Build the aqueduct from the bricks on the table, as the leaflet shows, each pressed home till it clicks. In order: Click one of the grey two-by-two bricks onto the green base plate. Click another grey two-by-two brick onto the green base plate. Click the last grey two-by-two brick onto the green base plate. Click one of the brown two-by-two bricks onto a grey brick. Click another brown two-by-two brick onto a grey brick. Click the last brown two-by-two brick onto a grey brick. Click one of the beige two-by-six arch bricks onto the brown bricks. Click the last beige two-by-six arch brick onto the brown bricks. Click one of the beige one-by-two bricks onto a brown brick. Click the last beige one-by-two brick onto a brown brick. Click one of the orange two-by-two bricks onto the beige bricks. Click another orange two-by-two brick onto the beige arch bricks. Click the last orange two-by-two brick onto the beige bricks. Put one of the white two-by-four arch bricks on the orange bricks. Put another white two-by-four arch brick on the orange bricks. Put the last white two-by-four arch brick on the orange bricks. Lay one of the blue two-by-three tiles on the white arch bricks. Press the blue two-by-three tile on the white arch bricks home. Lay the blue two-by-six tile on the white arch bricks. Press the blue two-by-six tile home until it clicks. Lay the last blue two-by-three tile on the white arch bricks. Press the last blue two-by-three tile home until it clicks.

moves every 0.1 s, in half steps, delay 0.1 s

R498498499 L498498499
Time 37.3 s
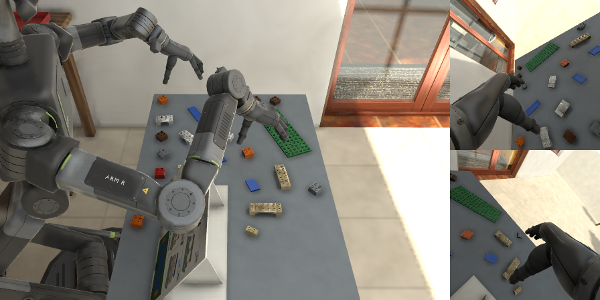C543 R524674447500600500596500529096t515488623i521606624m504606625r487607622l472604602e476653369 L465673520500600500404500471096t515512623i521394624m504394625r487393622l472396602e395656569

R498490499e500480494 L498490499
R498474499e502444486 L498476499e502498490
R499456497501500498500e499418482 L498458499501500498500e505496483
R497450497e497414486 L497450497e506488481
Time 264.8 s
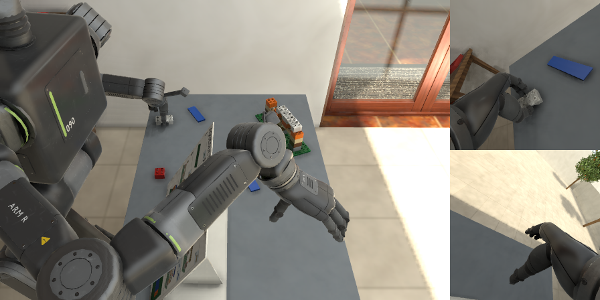C543 R537648357500600500599500485096t515488623i521606624m504606625r487607622l472604602e458610305 L442726534500600500514500401026t516472624i524431625m507431625r490458556l478458551e367663507

L500502500r500499500l501502502
hold
Ll501502502
Ll501502502
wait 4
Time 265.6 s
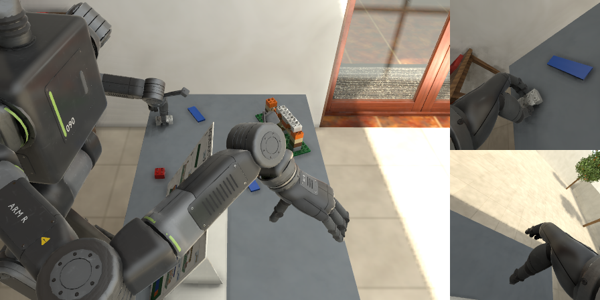C543 R537648357500600500599500485096t515488623i521606624m504606625r487607622l472604602e458610305 L442726534500600500514500401026t516472624i524431625m507431625r490457556l479462554e367663507

hold
L500472500
L507446500500502500500
L539438501500514500500e518490533
L573448498500528500500e544494552
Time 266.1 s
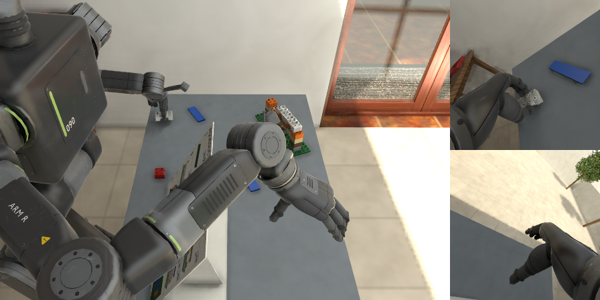C543 R537648357500600500599500485096t515488623i521606624m504606625r487607622l472604602e458610305 L445718534500600500510500401026t516472624i524431625m507431625r490457556l479462554e368661510

L597456499500538500500e562500557
L603466498500538500500e570504553
L606470497500538500500e577502551
L606472497500538500500e578496546
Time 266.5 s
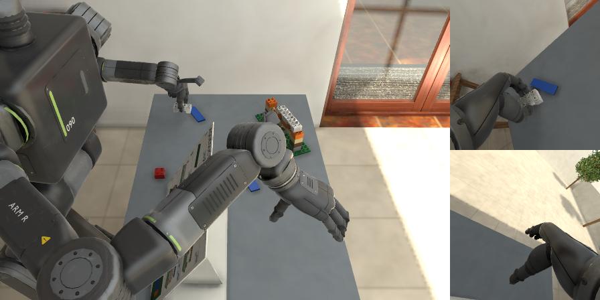C543 R537648357500600500599500485096t515488623i521606624m504606625r487607622l472604602e458610305 L466711534500600500483500401026t516472624i524431625m507431625r490457556l479462554e383661522

L606472497500540500500e577492543
L603472498500538500500e578490539
L606472497500538497500e578486536
L606474497500538497500
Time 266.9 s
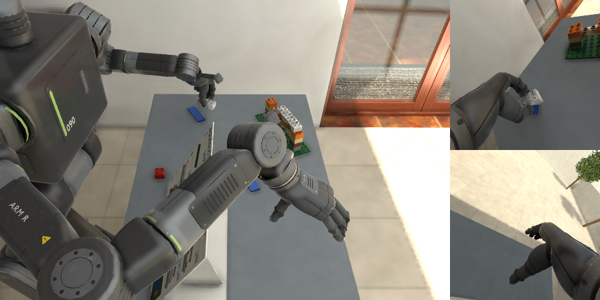C543 R537648357500600500599500485096t515488623i521606624m504606625r487607622l472604602e458610305 L488705534500600500456500410026t516472624i524431625m507431625r490457556l479462554e400659531

L603474498498538499500
L603474498498538499500
L606474497500538497500
L604476496501538498500
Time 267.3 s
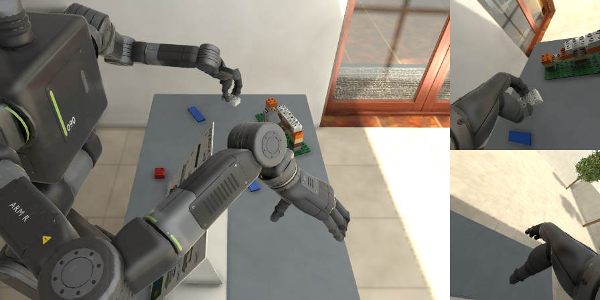C543 R537648357500600500599500485096t515488623i521606624m504606625r487607622l472604602e458610305 L508701534499600499435499424026t516472624i524431625m507431625r490457556l479462554e413656535

L603476498501538498500
L606478497498538499500
L604480496498538499500
L601486496500538497500
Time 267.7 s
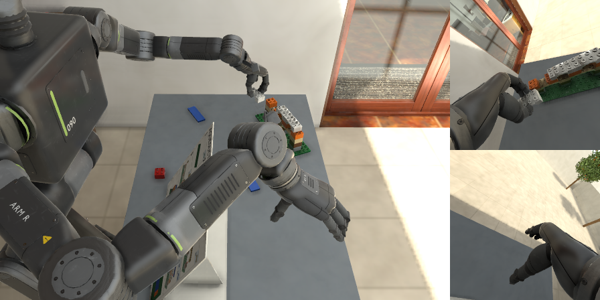C543 R538648358500600500599500485096t515488623i521606624m504606625r487607622l472604602e458610305 L533696534499600499415499448026t516472624i524431625m507431625r490457556l479462554e434652535

L580506496500532497500
L551526495500522497500
L524536495500512497500
L505534496
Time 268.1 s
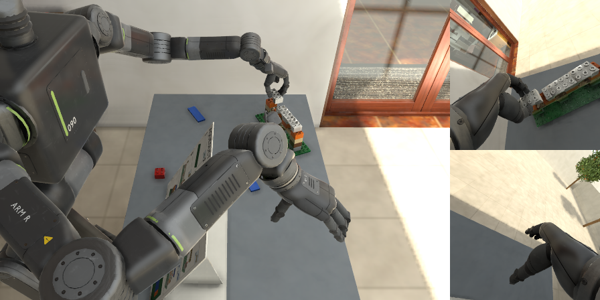C543 R538648357500600500599500485096t515488623i521606624m504606625r487607622l472604602e458610304 L546700534499600499407499463026t516472624i524431625m507431625r490457556l479462554e444653530

L498522496
hold
hold
hold
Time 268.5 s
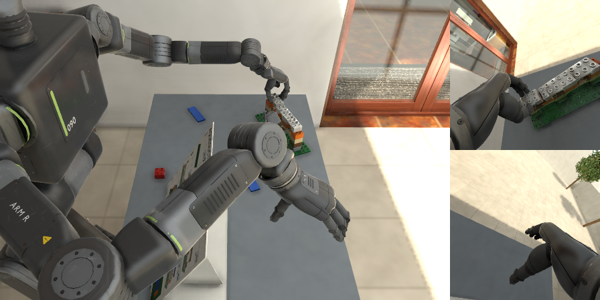C543 R538648357500600500599500485096t515488623i521606624m504606625r487607622l472604602e458610304 L546703534500600499407500464026t516472624i524431625m507431625r490457556l479462554e444654529

hold
hold
L494496498
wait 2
L498496499
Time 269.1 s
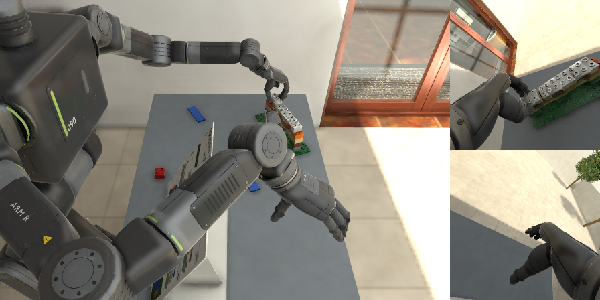C543 R538648357500600500599500485096t515488623i521606624m504606625r487607622l472604602e458610304 L546703534500600499407500463026t516472624i524431625m507431625r490457556l479462554e444654530

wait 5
L500496497
L501498496498500499500
L502498494497502498500
L501498496
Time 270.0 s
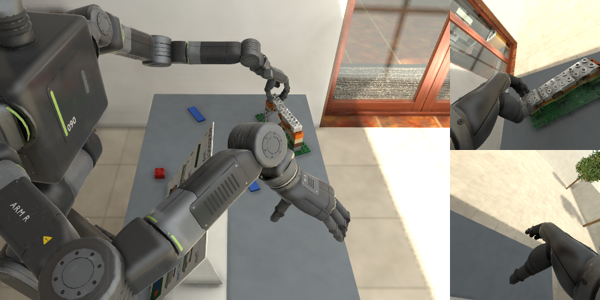C543 R538648357500600500599500485096t515488623i521606624m504606625r487607622l472604602e458610305 L546703533501600498407500464026t516472624i524431625m507431625r490457556l479462554e444654529

L500498497498500499500
hold
L497500498
L497502498
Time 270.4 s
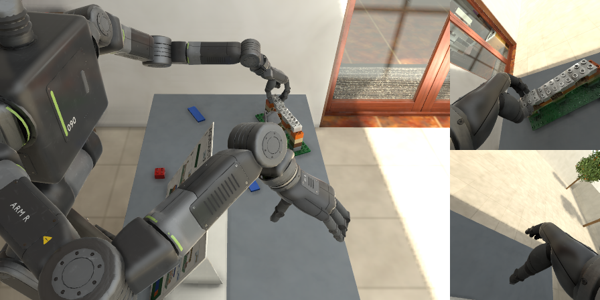C543 R538648357500600500599500485096t515488623i521606624m504606625r487607622l472604602e458610305 L546704533501600497407500464026t516472624i524431625m507431625r490457556l479462554e444654529

L498506499
L498508499
L498510499
L497512498
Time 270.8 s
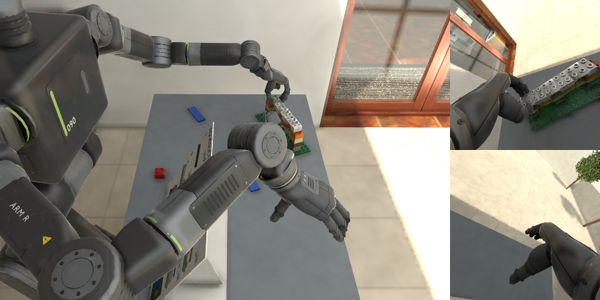C543 R537648357500600500599500485096t515488623i521606624m504606625r487607622l472604602e458610305 L546705533502600497407501464026t516472624i524432625m507432624r490457556l479462554e444655529

L497512498
hold
hold
hold
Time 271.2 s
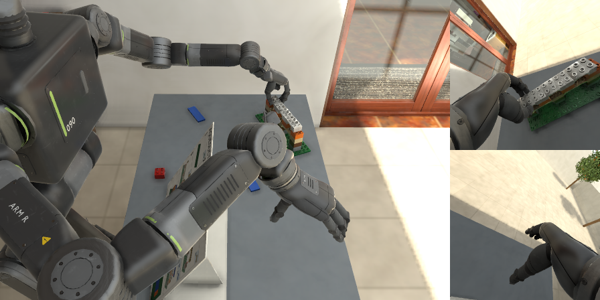C543 R537648357500600500599500485096t515488623i521606624m504606625r487607622l472604602e458610305 L546706533502600497407501464026t516472624i524432625m507432624r490457556l479462554e444655528

L497510498
hold
L498510499
hold
hold
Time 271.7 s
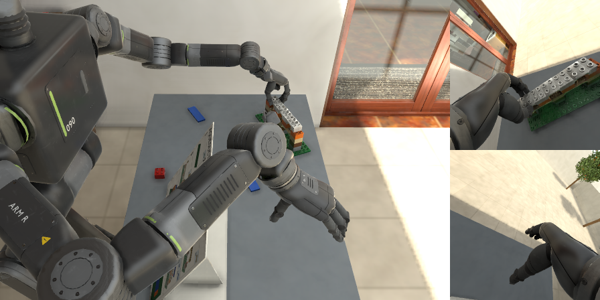C543 R537648357500600500599500485096t515488623i521606624m504606625r487607622l472604602e458610305 L546706533502600497407501464026t516473624i524432625m507432624r490457556l479462554e444655528

L497502498t502478493i499511497m499510497
L497496498t501492498i500504499m500504499
L497496498t500501500i500499500m501500500
L497496498t500501500m500499500
Lt500501500i500498500m500498500
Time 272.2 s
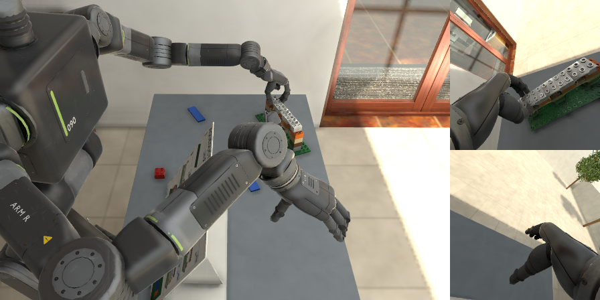C543 R538648358500600500599500485096t515488623i521606624m504606625r487607622l472604602e458610305 L546706533501600497407500464028t516474624i524431625m507431625r490457556l479462554e444655529

Lt500502500i500498500m500498500
Lt500507500i500495500m500495500r500501501l500500501
Lt500512500i500490500m500489500r500500503l500500503
Lt500515500i500487500m499486500r500502506
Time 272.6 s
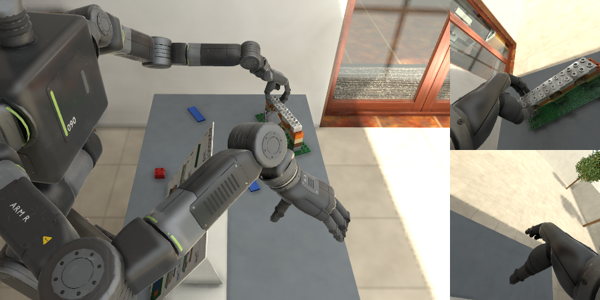C543 R538648357500600500599500485096t515488623i521606624m504606625r487607622l472604602e458610304 L546705533501600497407500464035t515477624i524428626m507428625r490457557l479462554e444655529

Lm499491500r500501503
Lr500503504l500500501
Lr500502503l500500501
L498484499r500501503
